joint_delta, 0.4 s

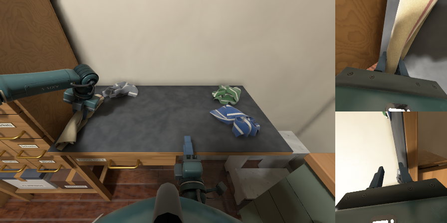R joints 4 25 -67 127 -71 -73 164, 381 -65 899, 100 0 -1, -1 0 -100, 41. L joints 94 44 -107 80 -107 93 -143, 535 375 887, 0 47 -88, -1 -88 -47, 24. Torso joints 356. Base. Head 0 42. Camera 113 0 1290, 74 0 -67, 0 -100 0

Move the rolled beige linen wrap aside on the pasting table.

L499503503503504498500511 B500500500
